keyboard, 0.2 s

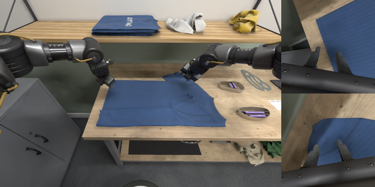R 299 472 617, 1 80 60, 75 39 -54, 48. L -201 470 534, -6 91 41, 79 29 -54, 42. Base. Head 0 46. Camera 699, 0 72 70, 100 0 0

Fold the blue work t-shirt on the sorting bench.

R> a2 f2 w14 i1 q5 l4 L> d1 f2 w13 i2 q7 l3
